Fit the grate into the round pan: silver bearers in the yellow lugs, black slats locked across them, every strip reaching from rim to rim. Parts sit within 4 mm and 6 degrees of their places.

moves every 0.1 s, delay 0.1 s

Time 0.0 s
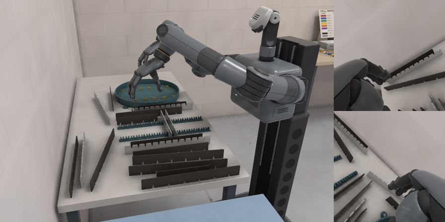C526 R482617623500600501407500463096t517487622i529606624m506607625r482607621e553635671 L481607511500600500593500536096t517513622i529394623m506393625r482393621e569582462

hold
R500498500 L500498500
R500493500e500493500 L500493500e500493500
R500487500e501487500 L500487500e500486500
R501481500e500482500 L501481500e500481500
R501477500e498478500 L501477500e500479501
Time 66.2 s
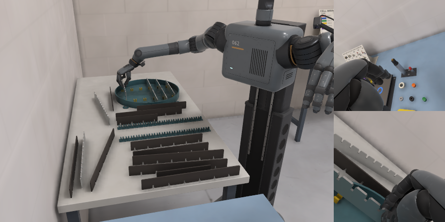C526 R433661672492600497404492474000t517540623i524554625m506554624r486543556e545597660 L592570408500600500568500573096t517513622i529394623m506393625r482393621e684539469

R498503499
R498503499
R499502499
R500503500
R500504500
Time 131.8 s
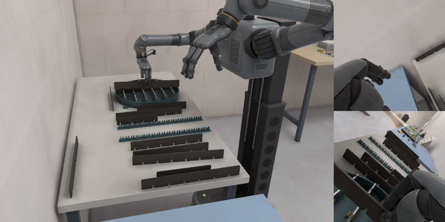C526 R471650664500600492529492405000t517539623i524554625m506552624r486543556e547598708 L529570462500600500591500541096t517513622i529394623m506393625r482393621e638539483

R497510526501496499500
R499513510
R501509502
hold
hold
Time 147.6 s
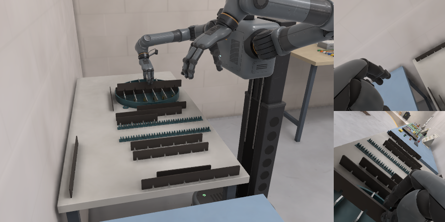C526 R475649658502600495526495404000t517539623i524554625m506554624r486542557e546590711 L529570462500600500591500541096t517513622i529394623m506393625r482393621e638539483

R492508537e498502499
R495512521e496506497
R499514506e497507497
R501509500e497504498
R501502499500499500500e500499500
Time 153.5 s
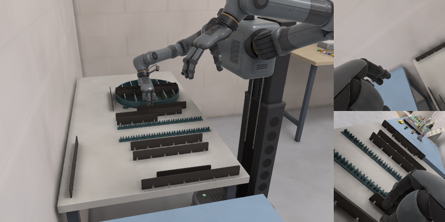C526 R477660605500600501526501403010t516534623i525561624m506560625r487540567e528609691 L529570462500600500591500541096t517513622i529394623m506393625r482393621e638539483

hold
hold
R500505500
R499511501
R499513501
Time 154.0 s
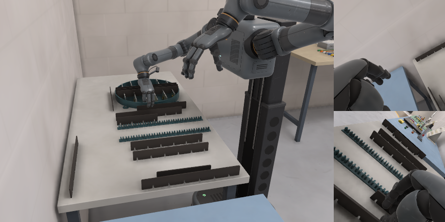C526 R477663605499600501526501403010t516534623i525561624m506560625r487540567e529609691 L529570462500600500591500541096t517513622i529394623m506393625r482393621e638539483

R499512501
R499511501501501500500
R500510501
R500509500500500500500
R500507500
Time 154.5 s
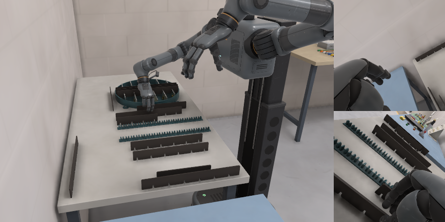C526 R477669605500600502525502403010t516534623i525561624m506560625r487540567e529611690 L529570462500600500591500541096t517513622i529394623m506393625r482393621e638539483

R500504500
hold
hold
hold
Rt501504500i500496500m500495500
hold
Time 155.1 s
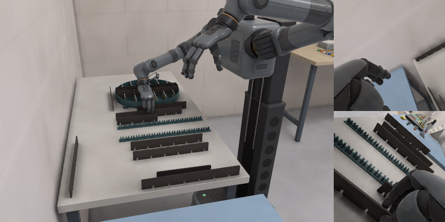C526 R477672605500600502525502403010t516534623i525560624m506560625r487540567e529612689 L529570462500600500591500541096t517513622i529394623m506393625r482393621e638539483

Ri500496500m500495500
Rt500503500i500496500m500495500
Rt500502500i500496500m500499500
R500500500t500499500i500495500
Rt501510497i500496498m500494497r500500499
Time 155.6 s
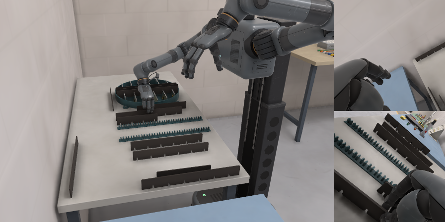C526 R477672605500600502525502403001t517537624i524555625m506554625r487540567e529612690 L529570462500600500591500541096t517513622i529394623m506393625r482393621e638539483

Rt502521492i499492496m500489495r500500497
Rt504529487i499488494m500487493
Rt504526488r500500497
Rt504526488i499487494m500486492r500500497
Rr500500497
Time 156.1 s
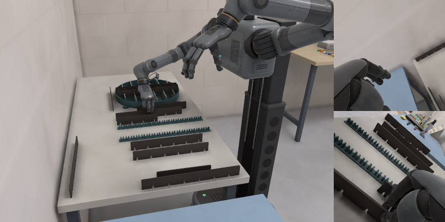C526 R477672605500600502526502403000t517539623i524554624m506554625r487540563e529612689 L529570462500600500591500541096t517513622i529394623m506393625r482393621e638539483

Rr500500497
hold
Rr500501497
hold
R500498500
R500495500499500500500r500501499
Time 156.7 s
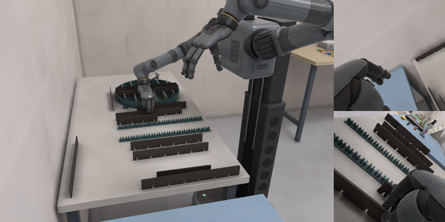C526 R477672605500600502526502403000t517539623i524554624m506553624r487541558e529612689 L529570462500600500591500541096t517513622i529394623m506393625r482393621e638539483

R500489501498499500500
R500482501498498500500
R500476500498498499500
R500471500498499499500
R500472501498499499500
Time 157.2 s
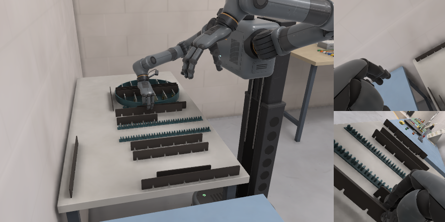C526 R477665605500600499528499404000t517539623i524554624m506553624r487542557e529610691 L529570462500600500591500541096t517513622i529394623m506393625r482393621e638539483

R500476500
R500483500
hold
hold
hold
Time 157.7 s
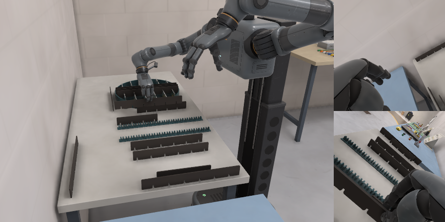C526 R477655605501600497528497404000t517539623i524555624m506553624r487542557e528607692 L529570462500600500591500541096t517513622i529394623m506393625r482393621e638539483

R500490503
R500482509
R499484526
R498492543
R497497552
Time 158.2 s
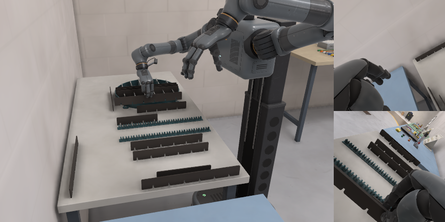C526 R476650611501600497528497404000t517539623i524554624m506553624r487542557e530604696 L529570462500600500591500541096t517513622i529394623m506393625r482393621e638539483

R497499554e520481522
R497499554e519481519
R497499553500499500500e518483516
R498500553e516486513
R498500553e515488511
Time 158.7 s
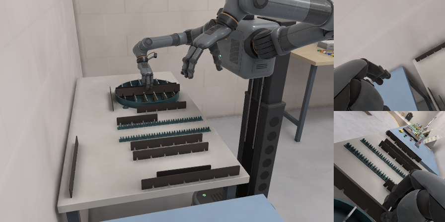C526 R475650637501600496529496404000t517539623i524555624m506553624r487542557e541594707 L529570462500600500591500540096t517513622i529394623m506393625r482393621e638538483

R498502549e512491508
R498505542e508493505
R498510526
R499513509
R500509500
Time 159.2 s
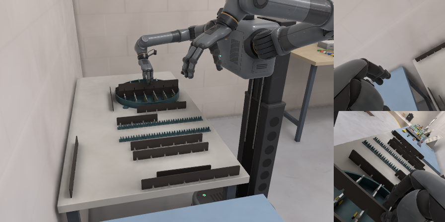C526 R474652663501600495530495405000t517539623i524555624m506553624r487542557e546591711 L529570462500600500591500540096t517513622i529394623m506393625r482393621e638538483

hold
R501498499
hold
R501499501
R500501500
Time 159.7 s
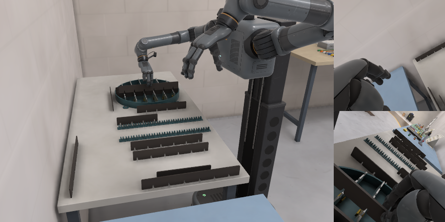C526 R474655663501600496530496405000t517539623i524555624m506553624r487542557e546592710 L529570462500600500591500541096t517513622i529394623m506393625r482393621e638539483

R500503499499500501500
R501503499
R501503500
R501503500
R500502500
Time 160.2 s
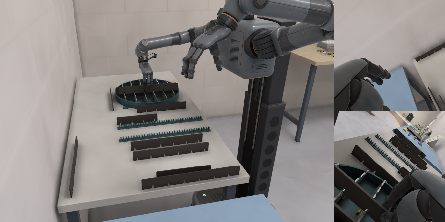C526 R474657663501600495530495405000t517539623i524555624m506553624r487542557e547593710 L529570462500600500591500541096t517513622i529394623m506393625r482393621e638539483

R500502500
R500503500
R501504500
R501504500
R501504499
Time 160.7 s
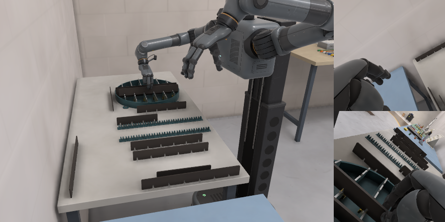C526 R474660663500600495530495405000t517539623i524555624m506553624r487542557e546595709 L529570462500600500591500541096t517513622i529394623m506393625r482393621e638539483

R501503499
R501503500
R500504500
R500504500
R501504500
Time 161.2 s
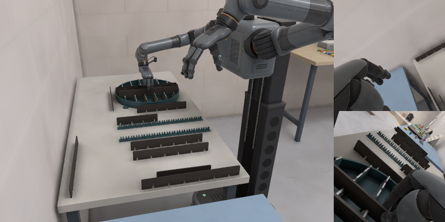C526 R474663663500600495530495405000t517539623i524554624m506553624r487542557e546596709 L529570462500600500591500541096t517513622i529394623m506393625r482393621e638539483

R502504500
R502503500
hold
R501499500
hold
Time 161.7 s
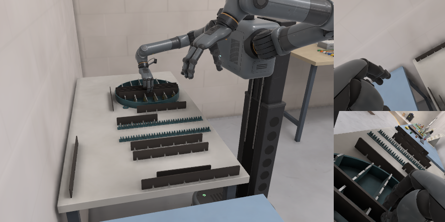C526 R474665663500600495530495405000t517539623i524554624m506553624r487542557e546598708 L529570462500600500591500541096t517513622i529394623m506393625r482393621e638539483

hold
R501501499t502513495i499493497m500493497
Rt501500500i500499500m500499500
Rt500499500i500501500m500501500
Rt500499500i500502500m500502500
Rt500499500i500503500m500503500
Rt500499500i500503500m500503500
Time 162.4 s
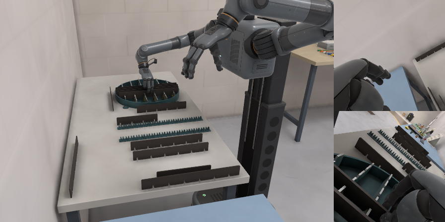C526 R474666663500600495530495405003t517536623i524556624m506555625r487542557e546598708 L529570462500600500591500540096t517513622i529394623m506393625r482393621e638539483

Rt500497499i500503500m500503500
hold
R500498500t500499500m500502500r500500501
R500492500i500501500m500502500r500499505
R500484499t500500501m500502500r500498506
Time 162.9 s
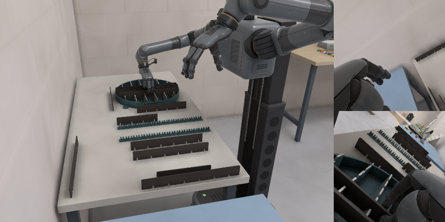C526 R474665663500600495530495405009t517534623i525560624m506559625r487542558e546598708 L529570462500600500591500541096t517513622i529394623m506393625r482393621e638539483

R502480490r500499506
R505481478r500499504
R508488463501500500500r500500503
R509495452r500500502e493501497
R510498447500501500500
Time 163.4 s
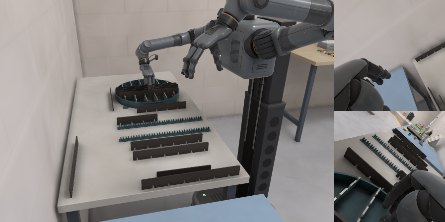C526 R476657654500600496530496405010t516533624i525560624m506560625r487540565e546595709 L529570462500600500591500541096t517513622i529394623m506393625r482393621e638539483

R510499447500501500500
R511499446
R511499446500501501500
R511499447
R511498447500500500500
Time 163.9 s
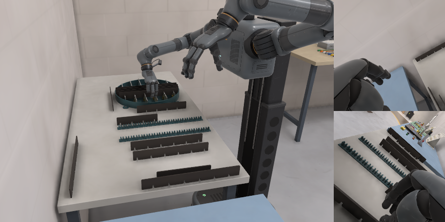C526 R482657621500600498528498404010t516533624i525560624m506560625r487540566e539600704 L529570462500600500591500541096t517513622i529394623m506393625r482393621e638539483

R511498447500500500500
R511499447500501500500
R511499447500501501500
R511499448500501501500
R511499448
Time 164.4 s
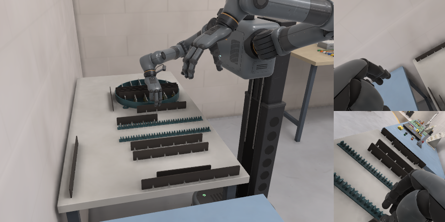C526 R487657595500600499527499404010t516533624i525560624m506560625r487540566e528610690 L529570462500600500591500541096t517513622i529394623m506393625r482393621e638539483

R511499448501501500500
R511499448
R511499447
R511500447
R511500448500501501500
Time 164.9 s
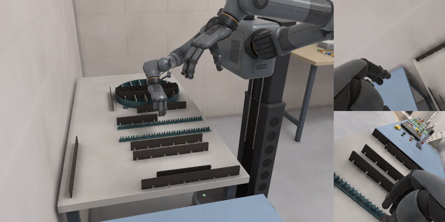C526 R494657563500600501526501403010t516533624i525560624m506560625r487540566e519617669 L529570462500600500591500541096t517513622i529394623m506393625r482393621e638539483

R511499449
R511500449
R510504454500501500500
R507509463
R504514480
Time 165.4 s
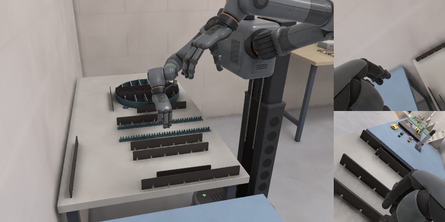C526 R499658535500600502524502403010t516533624i525560624m506560625r487540566e514619644 L529570462500600500591500541096t517513622i529394623m506393625r482393621e638539483

R501516494
R499511501
R499504502
hold
hold
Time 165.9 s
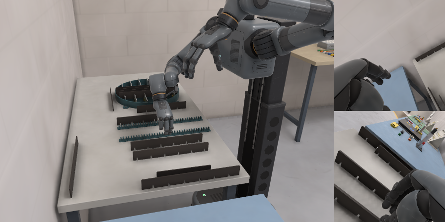C526 R499663532499600501524502403010t516533624i525560624m506560625r487540566e515620639 L529570462500600500591500541096t517513622i529394623m506393625r482393621e638539483

R500505500501500500500
R501511501
R501512501
R501512501
R500510500
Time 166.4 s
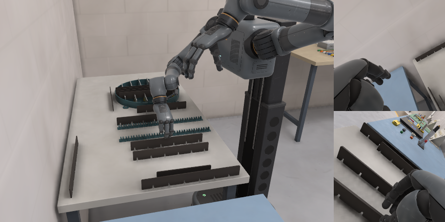C526 R500668532499600502524502403010t516533624i525560624m506560625r487540566e516621639 L529570462500600500591500541096t517513622i529394623m506393625r482393621e638539483

R500509500
R500508500
R500508500
hold
hold
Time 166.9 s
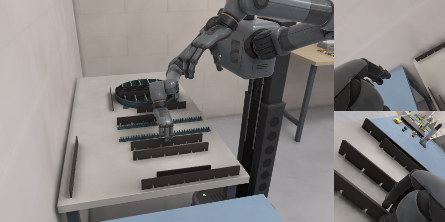C526 R500672532499600502524502403010t516533624i525560624m506560625r487540566e517622639 L529570462500600500591500541096t517513622i529394623m506393625r482393621e638539483

hold
Rt500505500i500496500m500495500
hold
Rt500505500i500496500m500495500
Rt500505500i500495500m500495500
Rt501500500m500499500
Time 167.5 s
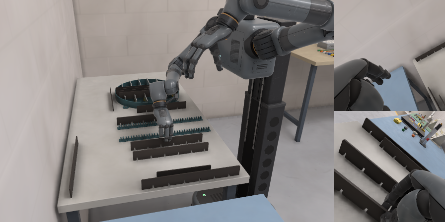C526 R500672533499600502524502403002t516538624i524556625m506556625r487540566e517622639 L529570462500600500591500541096t517513622i529394623m506393625r482393621e638539483

Rt501507498i500498499m500497498
R500501501t502518493i500494497m500492495r500500498
Rt503528487i499489494m500488493r500500497
Rt504528487i499487494m500487493r500500497
Rr500500497
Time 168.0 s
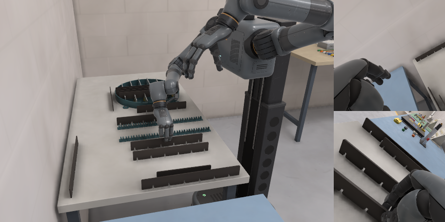C526 R500673533499600502524502403000t516540623i524555624m506555624r487540564e517622639 L529570462500600500591500541096t517513622i529394623m506393625r482393621e638539483

R500498500m500486493r500500497
R500495500499499500500r500500497
R500489500498499500500r500500497
R500481500497499499500
R500476501497498499500i499486494r500501497
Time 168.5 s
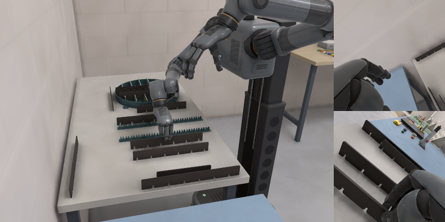C526 R500670533500600501525501403000t516540623i524555624m506554625r487541559e517622640 L529570462500600500591500541096t517513622i529394623m506393625r482393621e638539483

R500471501
R500472501499499500500
R500475500r500501499
R500484500
R500492500499500499500
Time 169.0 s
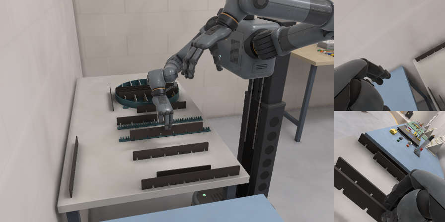C526 R500657533500600498527498404000t516540623i524555624m506554625r487542557e514619641 L529570462500600500591500540096t517513622i529394623m506393625r482393621e638539483

hold
R500498501500500500500
hold
R500494501
R500486502
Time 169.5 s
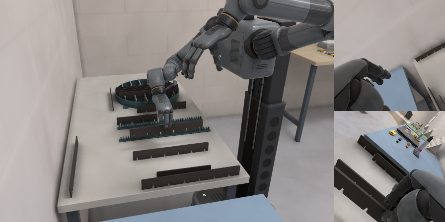C526 R499656533501600497527497404000t516540623i524555624m506554625r486542556e514619641 L529570462500600500591500541096t517513622i529394623m506393625r482393621e638539483

R498482513
R494486531
R491492544
R489497551
R489499552500500500500
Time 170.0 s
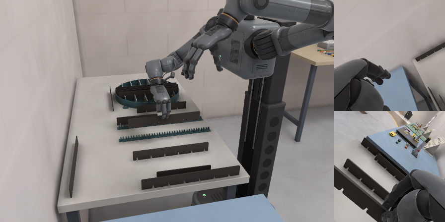C526 R497650547500600497527497404000t516540623i524555624m506554625r486542556e513618652 L529570462500600500591500541096t517513622i529394623m506393625r482393621e638539483

R489499553
R490499552
R490500552
R489500552
R489500552
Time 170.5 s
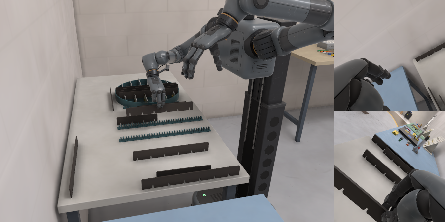C526 R491650576500600497527497404000t516540623i524555624m506554625r486542556e520615676 L529570462500600500591500540096t517513622i529394623m506393625r482393621e638539483

R489500553
R489500553
R489500552500500500500
R489500552
R489500553
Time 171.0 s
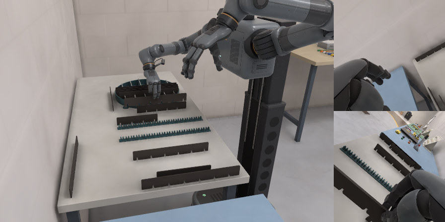C526 R485650604500600496528496404000t516540623i524555624m506554625r486542556e531606695 L529570462500600500591500540096t517513622i529394623m506393625r482393621e638539483

R489500554
R490500553
R489500553
R489500553
R489500552
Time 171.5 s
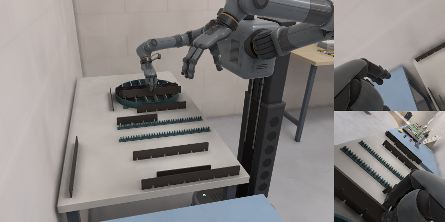C526 R480650633500600496528496404000t516540623i524555624m506554625r486542556e542597706 L529570462500600500591500540096t517513622i529394623m506393625r482393621e638539483

R490501550
R491504546
R494509534
R497513516
R500512504
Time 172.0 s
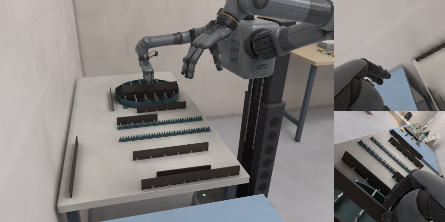C526 R475653656501600495528496404000t516540623i524555624m506554625r486542556e547594710 L529570462500600500591500540096t517513622i529394623m506393625r482393621e638539483

hold
hold
R500498499
hold
hold
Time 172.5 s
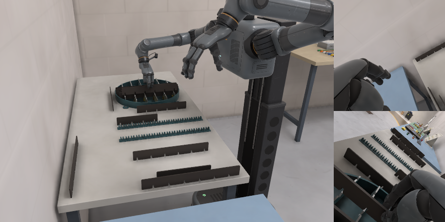C526 R475655656501600496528496404000t516540623i524555624m506554625r486542556e547596709 L529570462500600500591500541096t517513622i529394623m506393625r482393621e638539483

R500499500500500501500
R501501500
R501502500
R501503500
R500503500
R500503500
